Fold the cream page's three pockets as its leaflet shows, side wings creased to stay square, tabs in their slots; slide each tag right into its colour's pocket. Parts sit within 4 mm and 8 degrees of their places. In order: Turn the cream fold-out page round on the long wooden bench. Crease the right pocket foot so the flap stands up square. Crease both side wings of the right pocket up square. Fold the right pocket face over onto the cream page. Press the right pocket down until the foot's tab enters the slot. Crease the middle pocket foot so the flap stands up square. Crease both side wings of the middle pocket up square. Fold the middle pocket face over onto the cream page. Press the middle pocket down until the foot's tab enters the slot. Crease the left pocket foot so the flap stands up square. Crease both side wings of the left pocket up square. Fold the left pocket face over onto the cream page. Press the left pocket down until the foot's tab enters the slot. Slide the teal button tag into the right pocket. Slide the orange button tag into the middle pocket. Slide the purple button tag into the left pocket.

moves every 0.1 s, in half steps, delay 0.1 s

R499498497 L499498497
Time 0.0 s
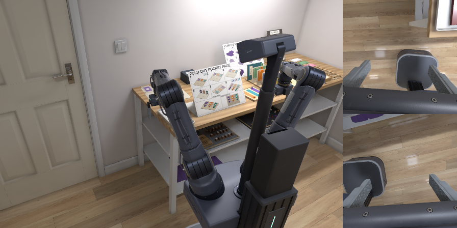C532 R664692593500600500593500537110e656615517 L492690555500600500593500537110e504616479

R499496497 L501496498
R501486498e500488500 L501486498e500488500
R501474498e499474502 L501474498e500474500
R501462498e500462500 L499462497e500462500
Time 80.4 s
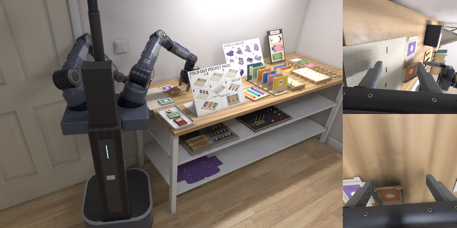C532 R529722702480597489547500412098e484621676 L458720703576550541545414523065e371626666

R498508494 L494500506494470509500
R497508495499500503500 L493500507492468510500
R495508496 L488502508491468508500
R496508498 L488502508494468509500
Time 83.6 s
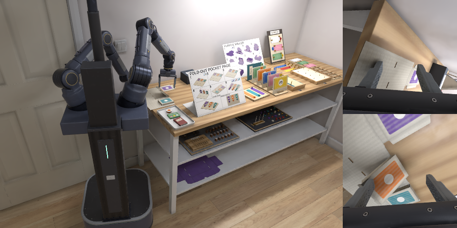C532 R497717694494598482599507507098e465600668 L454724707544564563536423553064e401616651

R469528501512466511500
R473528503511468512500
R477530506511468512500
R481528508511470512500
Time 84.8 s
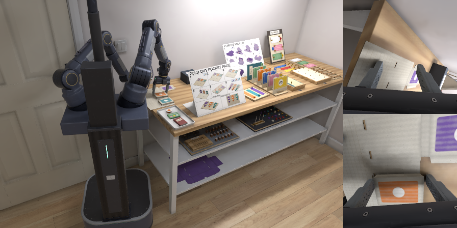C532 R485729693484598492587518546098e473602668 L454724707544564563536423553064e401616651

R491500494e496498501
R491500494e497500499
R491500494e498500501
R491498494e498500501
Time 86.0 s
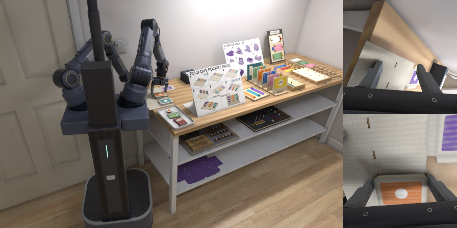C532 R483730692489599494588513546100e471601668 L454724707544564563537423553064e401615651

R492508498507500488500
R492506498504498495500
hold
hold
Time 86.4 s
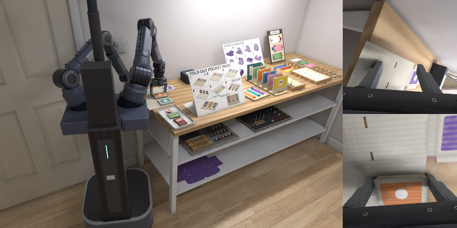C532 R483731692497600498589504546100e466601668 L454724707544564563537423553064e401615651

hold
R493498497498498504495
R493498497496498508500
hold
hold
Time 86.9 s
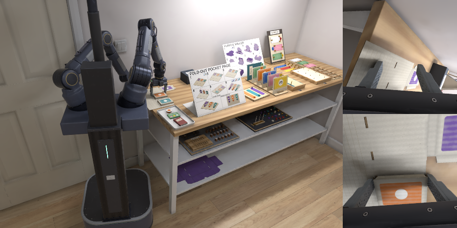C532 R483731692495600497588506546100e466601668 L454724707544564563537423553064e401615651

hold
hold
hold
R491502497502498499500
R491504497504498495500
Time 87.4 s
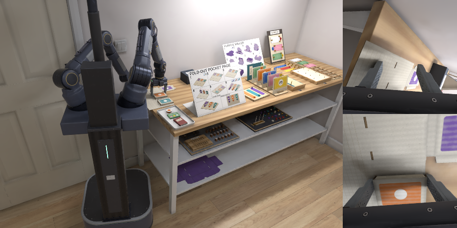C532 R483731692495600497589506546097e467601668 L454724707544564563537423553064e401615651

R491504497504498492500
R492504498504498492500
hold
hold
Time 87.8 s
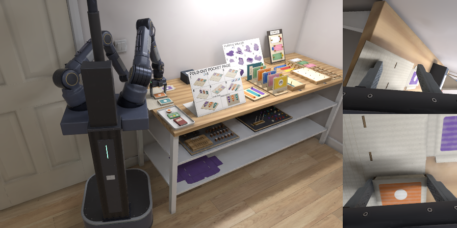C532 R483732692501600500589499546097e463601668 L454724707544564563537423553064e401615651

hold
R492502498501498502506
hold
hold
R492502498500498500500
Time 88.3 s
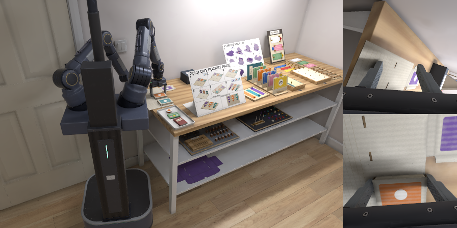C532 R483732692501600501589499546097e463601668 L454724707544564563537423553064e401615651

hold
hold
R499496498
R502486499500502500500
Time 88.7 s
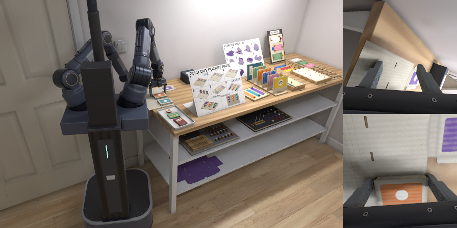C532 R482732692501600500588499547103e463601668 L454724707544564563537423553064e401615651

R502472499
R502462499
R502466499
R502482499
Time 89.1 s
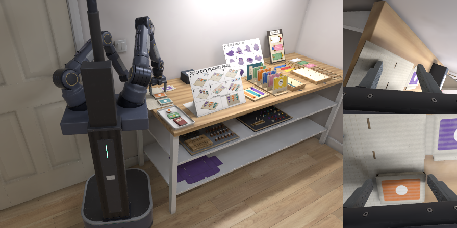C532 R482727692501600500589499546103e462597665 L454724707544564563537423553064e401615651

hold
hold
hold
R515496519496520501474
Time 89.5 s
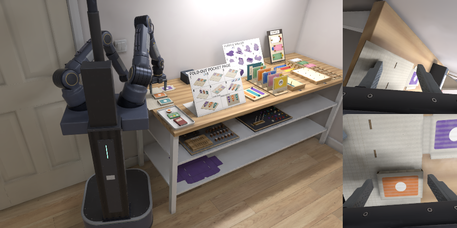C532 R483725692501600500589499546103e462596664 L454724707544564563536423553064e401615651

R533494538492542503500
R539494544488554503500
R537494540488558503500 L503502498
R532494537489558505500e497544531 L506488498e508492490
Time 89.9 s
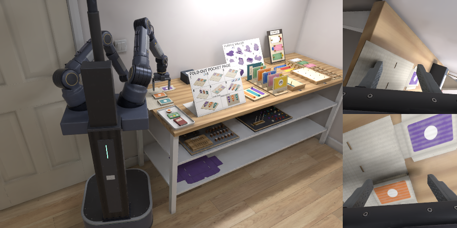C532 R489724699498600493598503517100e460600668 L454724707544564563537423553064e401615651

R531496535489558505500 L516470502e510482483
R528496532489558505500 L538464510
R526494531489556505500 L558474519502502499500
R527496533489558505500 L574484520503514498500
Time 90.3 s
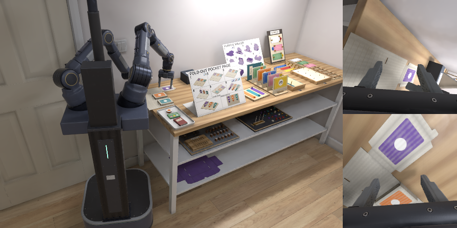C532 R495723707490599487596506474077e461609674 L460719709544564563536423553065e404613648

R528498534488558503500 L578490520507528493500
R526498535488558503500 L572494517508536490500
R527500537489558505500 L565494514508540487500
R531504539489558505500 L565498511508542487500
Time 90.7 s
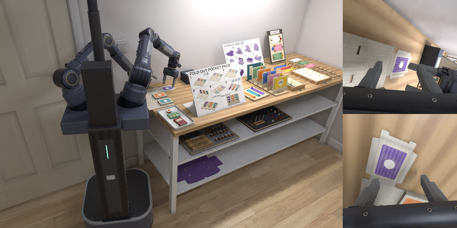C532 R501723715481597484576505435077e467619678 L476718713559559555542419541065e402620653

R532508541489554505500 L564502513509540489500
R532512541491544504500 L555504514509532489500
R529516536494532502500 L542506513506524491500
R515522519498516501500 L522514507504514495500
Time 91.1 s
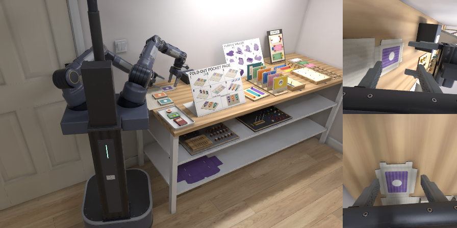C532 R509726724472595485548500412077e477631681 L489719717576551541545414525065e388640665

R503528505 L504522502
R499524498 L498522497
R498518497e501522504 L498516497
R499510498e497516502 L498510497
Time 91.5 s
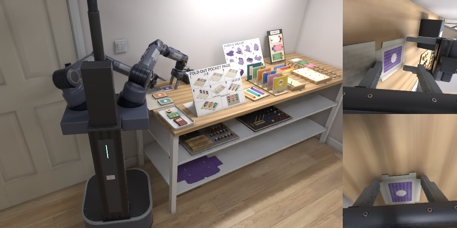C532 R510731726471595485544500410077e481638682 L491723718578550538544413522064e385652667

hold
hold
L501508497
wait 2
R500500500500500500493
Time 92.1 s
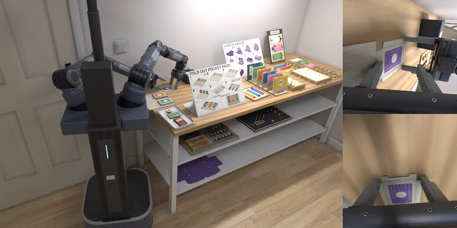C532 R510732726471595486544500410077e481640682 L491723718578549538544413522063e385653667

hold
L502508499
R500498500
R500498500500500500493
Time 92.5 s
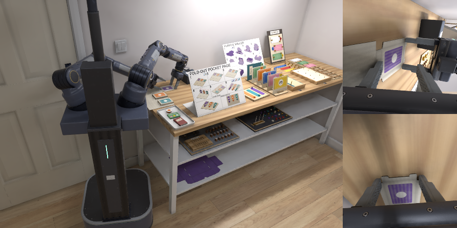C532 R510732726471595486544500410070e481640682 L491723718578550538544413522063e385653667

hold
R499498498501500497493
hold
R499498498500500500500
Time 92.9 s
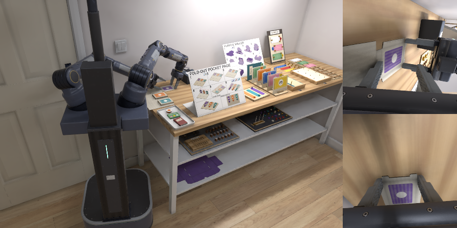C532 R510732727471595486544500410065e481640682 L491723718578550538544413522063e385653667

R499498498500500500504
hold
R498496497500500500500
R498482497
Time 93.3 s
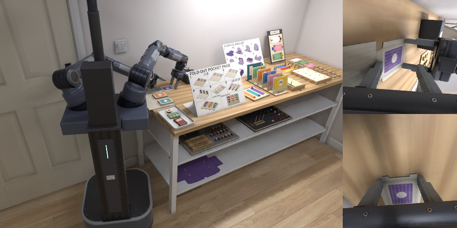C532 R510732727471595486544500410065e481640682 L491723718578550538544413522063e385653667

R495464496499500503500
R488446493496500505500
R481434489495500511500
R467428483493500514500
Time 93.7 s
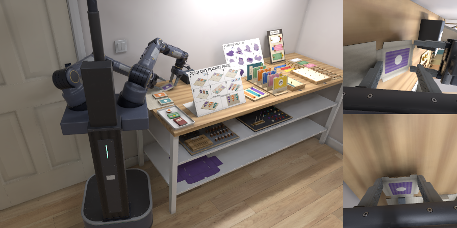C532 R509723726469594484544500410065e481636681 L491723718578550538544413522063e385653667

R457430478491500518500
R449440474494500513500
R449454474e458448492
R459472479 L498508497
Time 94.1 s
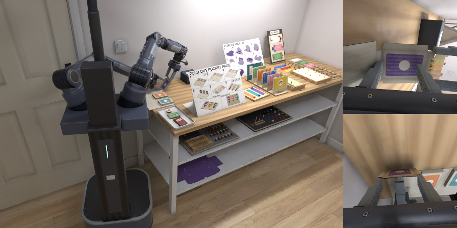C532 R499710722460589480544500410066e478626679 L491723718578550538544413522063e385653667

R477488487
R484500491498500501500
R484504491
R484512491
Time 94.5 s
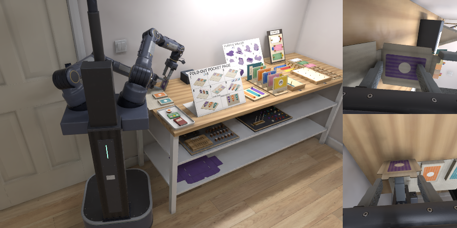C532 R495708719460590481544500410066e472619678 L491723718579549538543413522063e384654667

R487518492
R491522494
R495522496
R497518495
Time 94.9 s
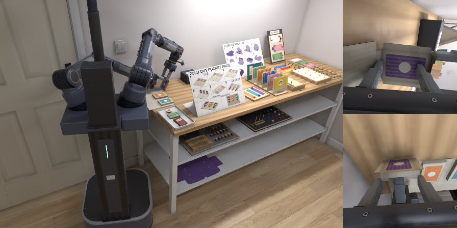C532 R493710718460589480544500410066e472620678 L491723718578549538544413522063e384654667

R498514497
R498510497
hold
hold
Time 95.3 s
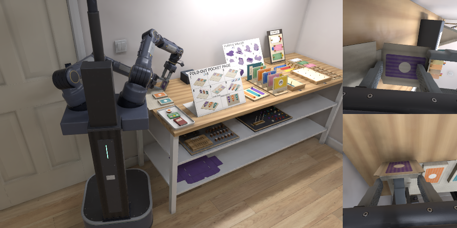C532 R493712718460589480544500410065e472621679 L491723718578549538544413522063e384654667

hold
R498504497500500500515
hold
hold
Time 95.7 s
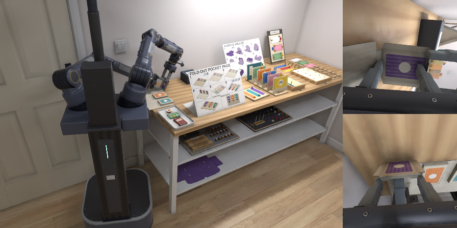C532 R493712718460589480544500410065e472621678 L491723718578549538544413522063e384654667

hold
hold
hold
R508502504
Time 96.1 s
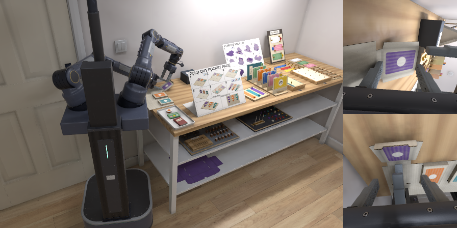C532 R493713718459589480544500410080e472621679 L491723718578549538544413522063e384653667

R542510520
R576518534502500496500
R581524535507500486500
R562526528512500475500
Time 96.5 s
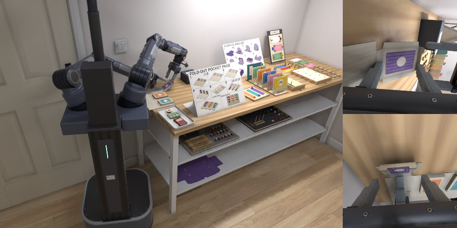C532 R504716723462590481544500410080e479628680 L491723718578549538544413522063e384653667

R546532522512500475500
R532540515509500482500
R512544504504500492500e496532508
R491538494499500503500
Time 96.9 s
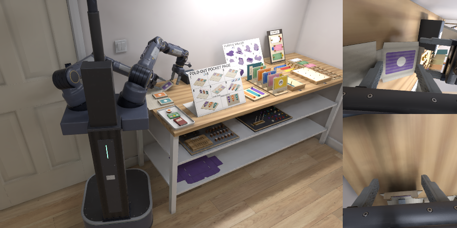C532 R513724728475596488544500410080e481634681 L491723718578549538544413522063e384653667

R476518490495500511500
R468494485493500514500
R467470483493500514500
R463456481494500516500
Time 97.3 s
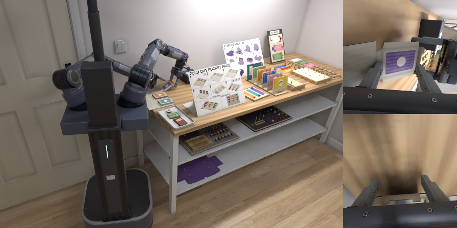C532 R508726726468593484544500410080e481637682 L491723718578549538544413522063e384653667

R457454478493500514500
R453458476495500511500
R459470479 L501508497
R470480484 L503508498
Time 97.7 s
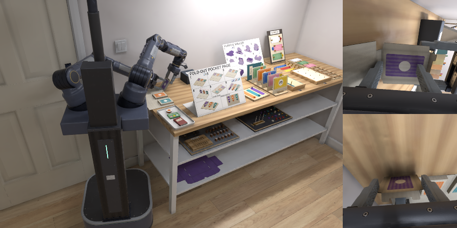C532 R499717721460589481544500410080e478629680 L491723718578549538544413522063e384653667

R481488489 L504510499
R482490491 L507510500
R479488490 L508512502
R480490492
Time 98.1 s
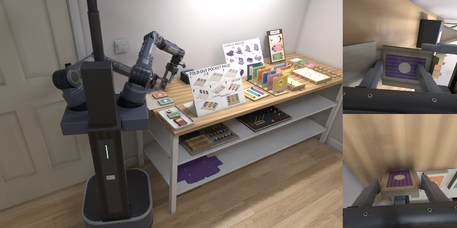C532 R497716720461590481544500410080e474624679 L491723718579549538543413522063e384654667

R488494493
hold
R499498498498500501500
hold
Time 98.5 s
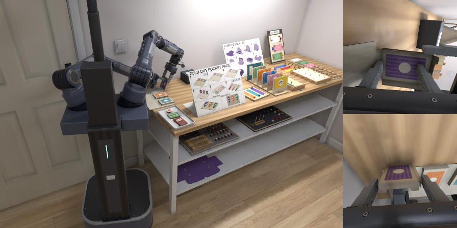C532 R495715719460590481544500410081e473623679 L492723719578549538544413522063e385655667

hold
R499498498500500500490 L498510494
R499498498500500500490 L496508493
R498498497500500500490 L494508492
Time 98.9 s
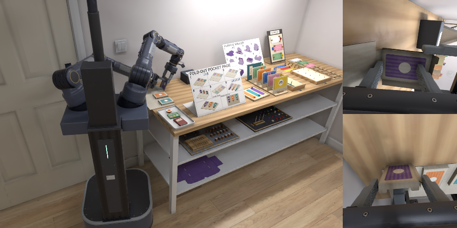C532 R495715719460589480544500410081e474623679 L492723719578549538544413522063e385654667

R497498499500500500490
R497498499500500500490
hold
hold
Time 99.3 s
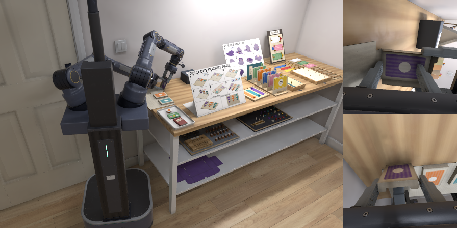C532 R495715719459589480543499410073e474623679 L492723719578549539544413522063e385654667

hold
hold
L497508495499500503500
R499498496502498499495
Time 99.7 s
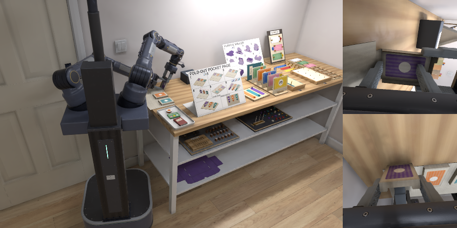C532 R494715719459589480543499410067e473623679 L492723718578549539543413522063e385654667

hold
hold
R501498497501498502526
hold
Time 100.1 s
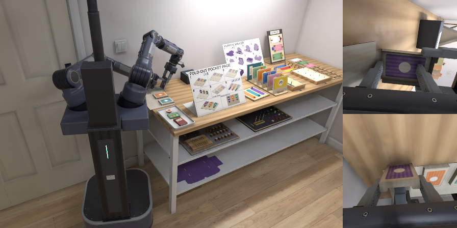C532 R494715719460589480543500410067e473623679 L492723718578549539544413522063e385654667

hold
hold
hold
hold
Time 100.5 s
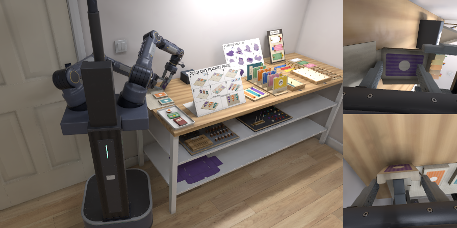C532 R494715719459589480544500410088e473623679 L492723718578549539544413522063e385654667

R499498498 L497506495
R503496501 L496500493
R509496503 L497490495
R523510509 L506480498
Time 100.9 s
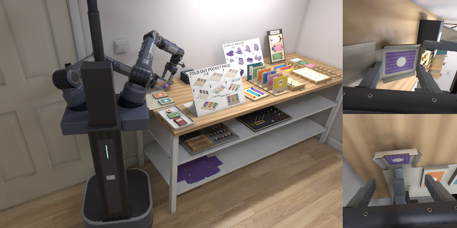C532 R495714720459589480544500410093e474623679 L492723718578549539544413522065e385653667

R535526513 L518474505
R535540513 L526484509
R524546510e524560510 L526496509
R511542505 L516510506
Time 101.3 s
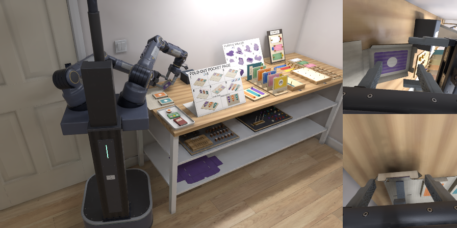C532 R502721723459589480544500410093e480631680 L496720720578550538545413522065e388651666

R503536501 L507518503
R499530498 L502520499
R498524497 L499516498
R499512498 L499508498
